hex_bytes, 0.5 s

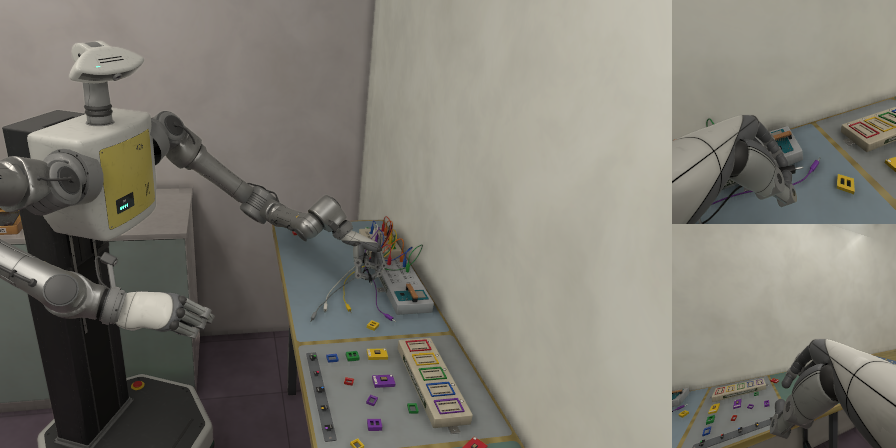R -220 621 860, 57 67 47, 81 -38 -44, 8, tips 17 33 122, 19 68 124, 7 46 80, -11 44 71. L 143 810 1368, 14 89 -43, -98 7 -17, 0, tips 18 -40 122, 19 -60 123, 7 -48 68, -11 -47 60. Base. Camera 901, 2 42 91, 100 -5 0

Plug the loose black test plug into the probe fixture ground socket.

800800800800800800EC48008008008008008008008008008008008007846524968911DAAB2FF480E7957C881A86A7AA800800800800800800800800800
